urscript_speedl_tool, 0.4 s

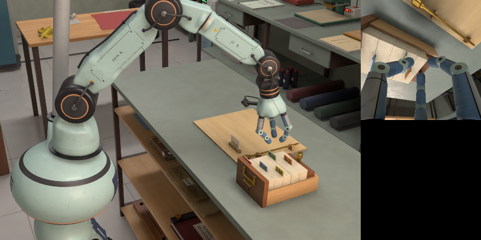R 306 761 1331, 19 98 -4, 89 -16 44, 29, tips 0 -23 146, 19 11 146, -20 11 146. Base. Camera 898, 0 47 89, 100 0 0

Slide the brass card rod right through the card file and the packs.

speedl(in_tool([0.137, -0.096, 0.046, 0.13, 0.19, 0.60]), a=5)
rq_move(203)
set_thumb([0.000, 0.000, 0.000])
set_index([0.000, 0.000, 0.000])
set_middle([0.000, 0.000, 0.000])
set_base([0.000, 0.000, 0.000])
